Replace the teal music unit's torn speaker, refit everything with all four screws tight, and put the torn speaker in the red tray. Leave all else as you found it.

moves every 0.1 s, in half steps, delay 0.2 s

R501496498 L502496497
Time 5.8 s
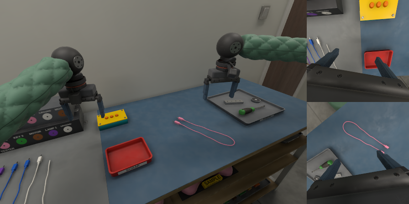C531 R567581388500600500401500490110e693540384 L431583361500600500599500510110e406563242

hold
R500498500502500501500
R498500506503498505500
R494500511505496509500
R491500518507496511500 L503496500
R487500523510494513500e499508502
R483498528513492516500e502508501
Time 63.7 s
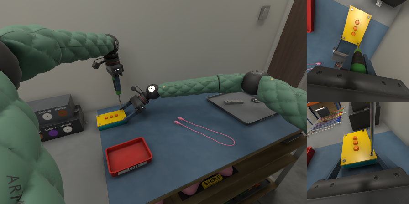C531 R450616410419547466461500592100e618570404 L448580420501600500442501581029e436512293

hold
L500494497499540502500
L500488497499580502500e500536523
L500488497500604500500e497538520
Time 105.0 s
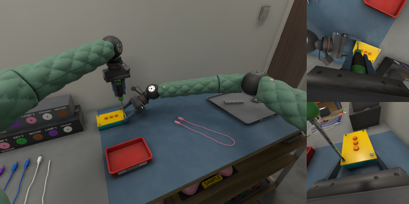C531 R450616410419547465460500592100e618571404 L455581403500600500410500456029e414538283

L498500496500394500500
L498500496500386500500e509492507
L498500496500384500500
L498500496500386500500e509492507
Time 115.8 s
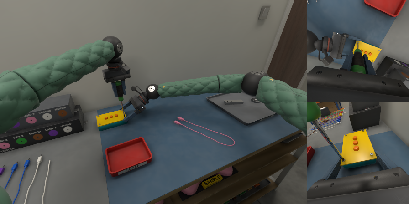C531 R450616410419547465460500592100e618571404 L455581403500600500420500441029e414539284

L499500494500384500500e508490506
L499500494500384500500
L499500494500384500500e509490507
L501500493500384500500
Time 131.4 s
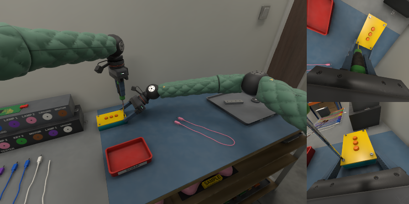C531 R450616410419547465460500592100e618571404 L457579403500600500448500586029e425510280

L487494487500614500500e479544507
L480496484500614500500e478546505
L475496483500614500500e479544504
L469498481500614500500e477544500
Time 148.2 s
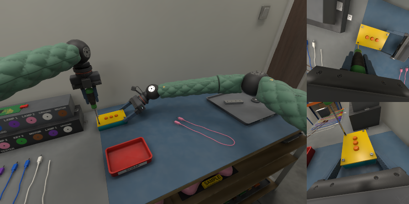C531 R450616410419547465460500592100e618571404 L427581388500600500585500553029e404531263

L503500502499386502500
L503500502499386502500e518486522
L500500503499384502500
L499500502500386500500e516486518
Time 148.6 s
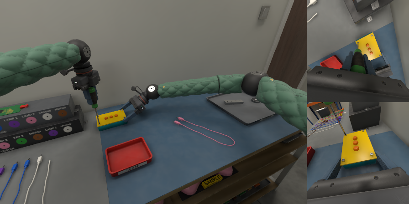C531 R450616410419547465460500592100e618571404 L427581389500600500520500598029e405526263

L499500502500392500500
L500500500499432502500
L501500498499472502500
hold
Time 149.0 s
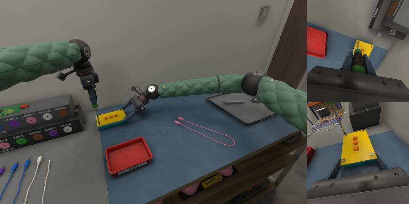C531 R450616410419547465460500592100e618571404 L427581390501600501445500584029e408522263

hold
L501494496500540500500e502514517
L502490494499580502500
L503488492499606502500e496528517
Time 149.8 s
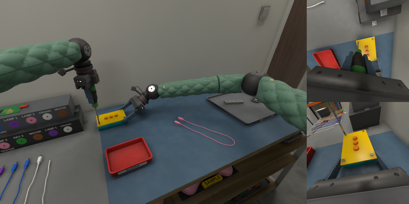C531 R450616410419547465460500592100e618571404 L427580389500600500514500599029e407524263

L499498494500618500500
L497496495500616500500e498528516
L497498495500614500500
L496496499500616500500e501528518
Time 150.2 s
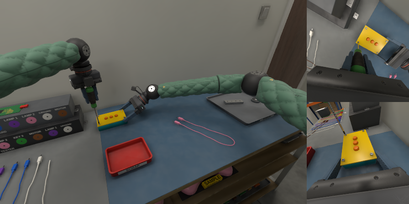C531 R450616410419547465460500592100e618571404 L427580388500600500583500555029e404529263

L496496499500616500500
L496496499500616500500e502526520
L496498499500618500500
L497496500502616501500e502524520
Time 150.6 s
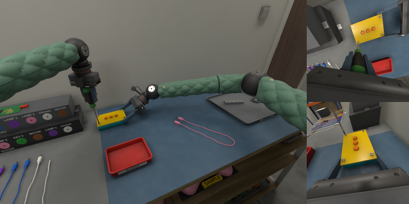C531 R450616410419547465460500592100e618571404 L426580388500600500597500476029e403534263

L499498502502616501500
L499496504500616500500e505522522
L499496504500618500500
L502496504500616500500e507520521
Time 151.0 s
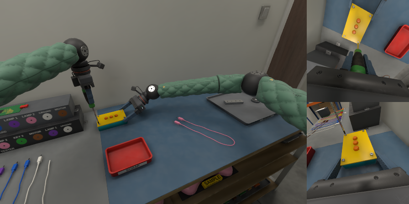C531 R450616410419547465460500592100e618571404 L425580388500600500547500412029e402537264

L502498501500616500500
L503496502500618500500e507520521
L503498502500618500500
L505502504500616500500e507522521
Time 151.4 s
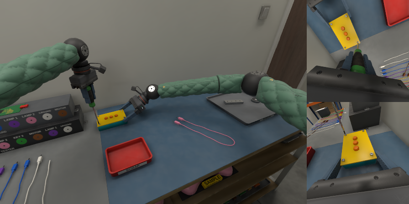C531 R450616410419547465460500592100e618571404 L425580389500600500466500406029e402540265

L506508502500600500500
L503506500500526500500
L498502496502440501500e504504508
L497500495502394501500
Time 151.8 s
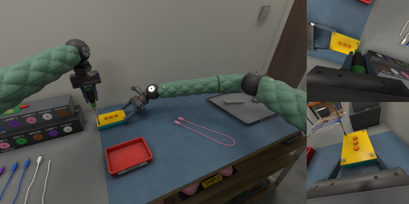C531 R450616410419547465460500592100e618571404 L426581390500600500411500453029e402543267

L498500493500384500500e507490508
L498500493499384502500
L499500492499382502500
L501500493499386502500e507496511
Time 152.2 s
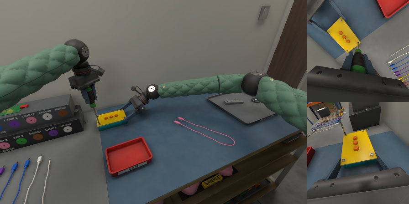C531 R450616410419547465460500592100e618571404 L425581390500600500454500411029e402542266

L501500493500384500500
L502500494500386500500e507492508
L502500494499384502500
L504500495499384502500e510488513
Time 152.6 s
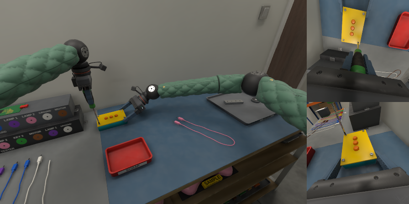C531 R450616410419547465460500592100e618571404 L425581388500600501544500410029e402539264

L505500497499382502500
L505500497500382500500e510488513
L505500497500384500500
L505500497500386500500e510490513
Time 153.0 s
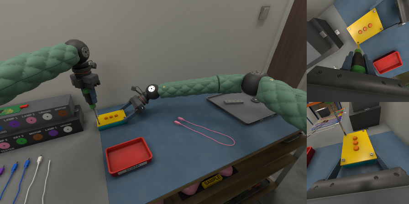C531 R450616410419547465460500592100e618571404 L426581388500600500596500473029e402536263

L504500498500386500500
L504500501500386500500e513488518
L504500501499386502500
L504500501499384502500e515486517
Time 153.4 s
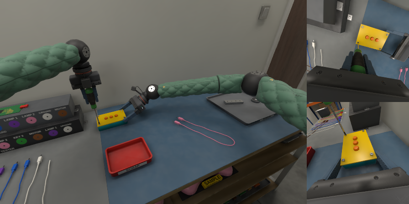C531 R450616410419547465460500592100e618571404 L427581388501600500585499552029e403532263

L502500501500386500500
L502500501500388500500e515486517
L500500503499386502500
L500500503499386502500e519482521
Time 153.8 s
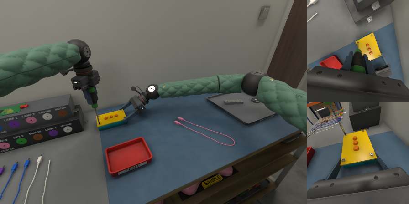C531 R450616410419547465460500592100e618571404 L427581389501600501519499598029e405527263

L499500502499392502500
L500500500500428500500
hold
hold
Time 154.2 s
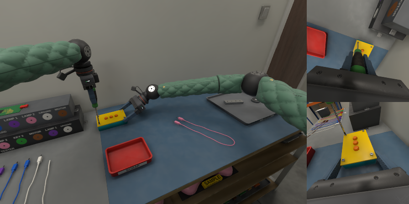C531 R450616410419547465460500592100e618571404 L427581390500600500445500584029e407522263

hold
L501494496499540502500e503512518
L502490494499580502500
L503488492500606500500e496528515
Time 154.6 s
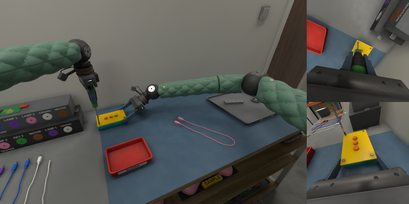C531 R450616410419547465460500592100e618571404 L427581390501600500442500582029e408522263

L503494492500610500500e496530515
L501494493500614500500e496532515
L499494494500616500500
L498496493500616500500e495534516
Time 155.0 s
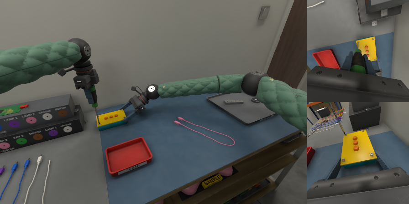C531 R450616410419547465460500592100e618571404 L427580389500600500514500599029e406525263

L498498493500614500500
L498496496500618500500e498530516
L497498498500618500500e499530517
L497496498500616500500
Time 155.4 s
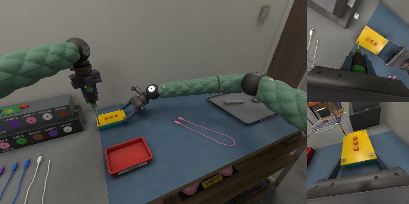C531 R450616410419547465460500592100e618571404 L427580388500600500583500556029e404530263

L495498496500618500500e499530517
L496498499500618500500
L496494499500614500500e503522518
L497498500500616500500
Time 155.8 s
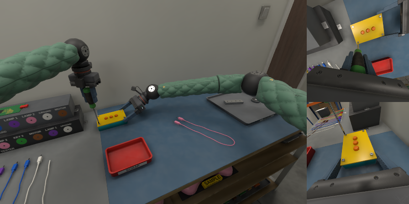C531 R450616410419547465460500592100e618571404 L426580388500600500597500475029e402534263

L498496503502616501500e504522521
L499496504502616501500
L500496503500618500500e507518523
L500498503500618500500
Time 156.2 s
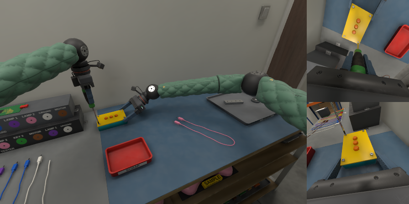C531 R450616410419547465460500592100e618571404 L425580388500600500547500412029e402538264

L502496504500616500500e507522521
L503496502500616500500
L505496504500616500500e507520521
L506504502500618500500
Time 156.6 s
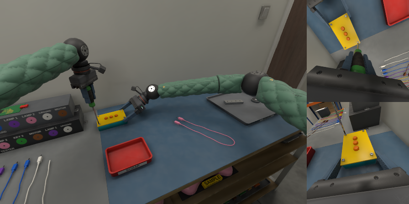C531 R450616410419547465460500592100e618571404 L425580389500600500466500406029e402541265

L504508501502600501500e505522519
L501508498502526501500e504514514
L498500496500440500500e505502509
L497500495500392500500
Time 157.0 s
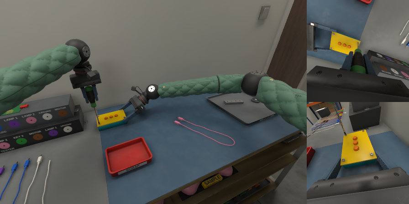C531 R450616410419547465460500592100e618571404 L426581390500600500411500454029e402544267

L497500495500384500500e507494511
L498500493499384502500
L501500493499380502500e507494508
L501500493499382502500
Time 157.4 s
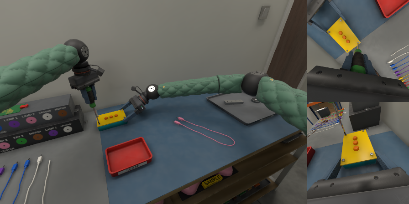C531 R450616410419547465460500592100e618571404 L425581390501600500463500407029e402542266

L501500493500384500500e507492511
L502500494500384500500
L505500494499384502500e508492512
L504500495499384502500e510488510
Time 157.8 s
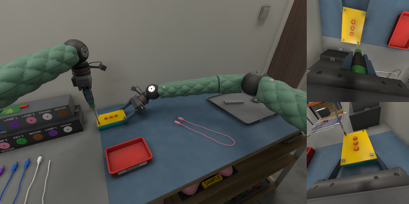C531 R450616410419547465460500592100e618571404 L425581389500600500545500411029e402539264

L504500495500386500500
L504500495500384500500e508494512
L505500497499382502500
L506500499499386502500e512490517
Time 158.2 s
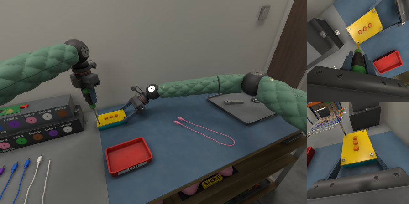C531 R450616410419547465460500592100e618571404 L426581388501600500596500472029e402536263

L506500499499384502500
L503500500500384500500e513484516
L503500500500382500500
L503500500499384502500e515486517
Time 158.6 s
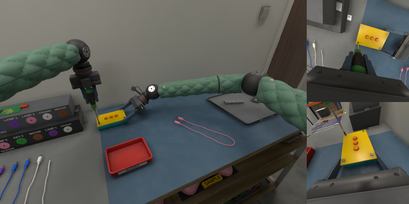C531 R450616410419547465460500592100e618571404 L427581388500600500585500552029e403532263

L503500502499386502500
L503500502499384502500e517486521
L502500501499384502500
L500500500499386502500e516484518
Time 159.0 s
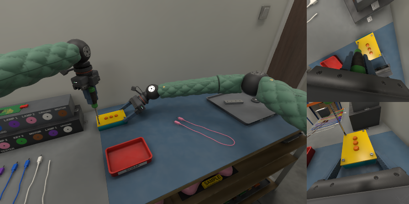C531 R450616410419547465460500592100e618571404 L427581389501600500519500598029e405528263

L499500502500392500500
L500500500499430502500
L501500498499474502500
L500500497
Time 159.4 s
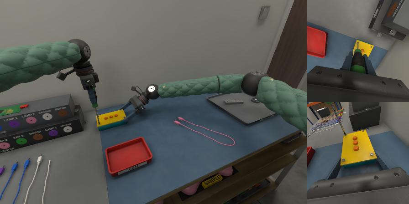C531 R450616410419547465460500592100e618571404 L427581390501600501445500584029e407523263

hold
L500500497500508500500
L502494497499540502500e505512517
L504490495499576502500
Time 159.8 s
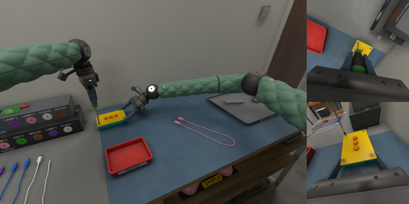C531 R450616410419547465460500592100e618571404 L427581390501600501441500581029e407523263

L503488492500602500500e498524516
L502492491500612500500e494530513
L501494493500614500500e496532515
L501498493500618500500
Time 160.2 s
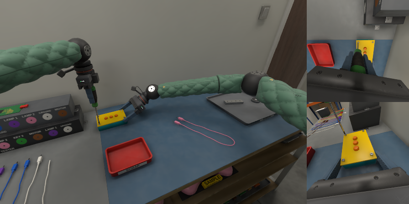C531 R450616410419547465460500592100e618571404 L427580389501600500493500600029e406524263

L499496494500618500500e496532515
L498496493500614500500
L497496495500618500500e498530516
L495498496500616500500e499528517
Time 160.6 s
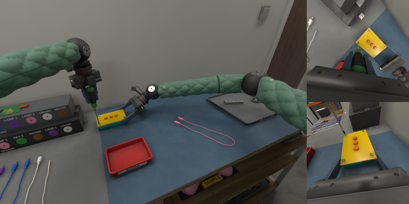C531 R450616410419547465460500592100e618571404 L427579388500600500570500572029e404529263

L497496498500616500500
L497498498500618500500e501528518
L496498499500616500500
L494494501500616500500e503524518
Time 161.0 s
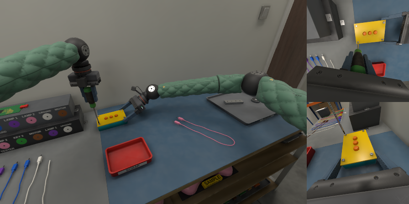C531 R450616410419547465460500592100e618571404 L426580388500600500600500496029e403534263

L496498502500616500500
L498496503502618501500e504522521
L500496503502616501500
L500496503500616500500e507518523
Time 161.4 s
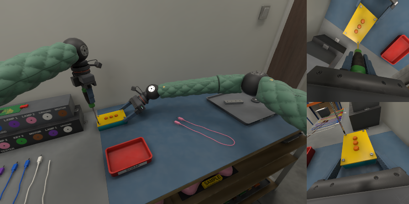C531 R450616410419547465460500592100e618571404 L425580388500600500564500423029e402537264

L500500503500614500500
L502496504500616500500e507522523
L503496502500616500500
L505496504500618500500e507522521
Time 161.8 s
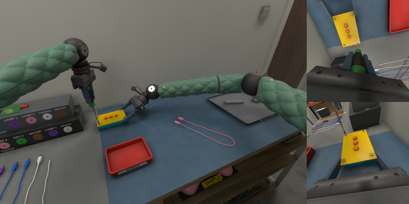C531 R450616410419547465460500592100e618571404 L425580389500600500487500401029e402540265

L504504501500618500500e505524519
L504506501500600500500
L503506500500526500500e506512515
L498504496500440500500
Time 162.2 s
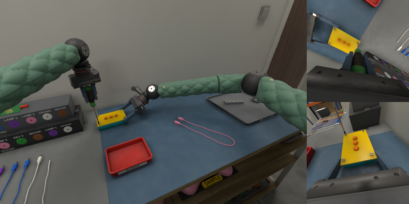C531 R450616410419547465460500592100e618571404 L425580390500600500417500444029e402543266

L497500495502394501500e505496507
L498500493499384502500
L498500493499384502500e507494511
L501500493499384502500
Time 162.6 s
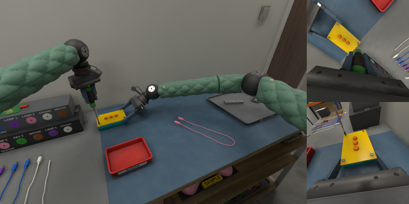C531 R450616410419547465460500592100e618571404 L425581390500600501446501416029e401543266

L501500493500384500500e505496507
L502500494500386500500e507494508
L502500494500382500500
L504500495499384502500e508492512
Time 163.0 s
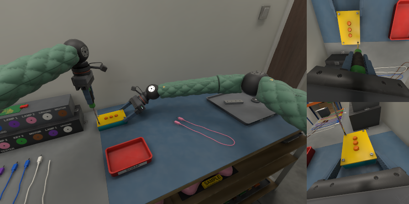C531 R450616410419547465460500592100e618571404 L425581389500600500525500403029e401541265

L504500495499386502500
L505500497499386502500e510490510
L505500497500384500500
L505500497500382500500e510488513
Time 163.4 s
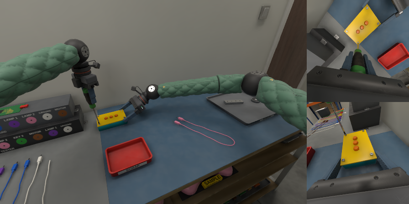C531 R450616410419547465460500592100e618571404 L426580388500600500588500453029e402537264

L505500497500384500500
L506500499499388502500e512490514
L504500501499388502500
L504500501500386500500e513488518
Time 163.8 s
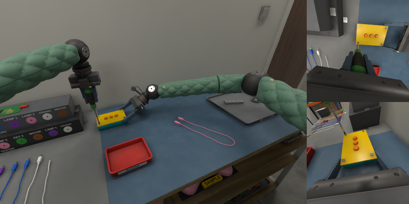C531 R450616410419547465460500592100e618571404 L426580388500600500594499534029e403534263

L503500500500382500500
L502500501499386502500e515486517
L502500501499386502500
L502500501499386502500e516484518
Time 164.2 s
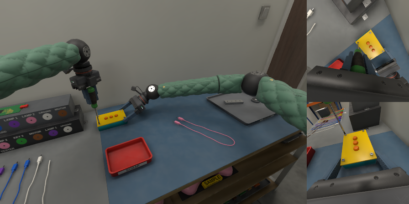C531 R450616410419547465460500592100e618571404 L427580389501600500539499592029e404530263

L500500503499384502500
L499500502499394502500e517486521
L500500500499430502500
hold
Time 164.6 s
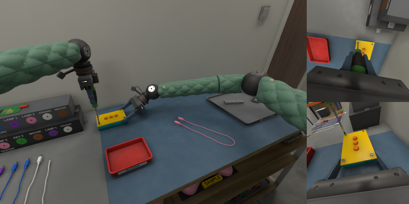C531 R450616410419547465460500592100e618571404 L427580390501600500459500591029e406525263

hold
hold
L501494496500540500500
L504490495500580500500e500522516
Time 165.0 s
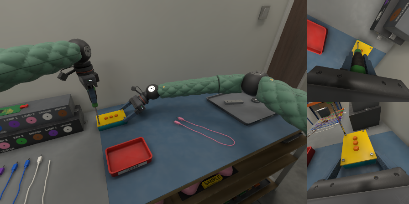C531 R450616410419547465460500592100e618571404 L427580390500600500441500581029e407523264

L502488494500604500500e499526517
L503490492500612500500e498528516
L502494491500616500500e493536515
L501498493500616500500e494534513
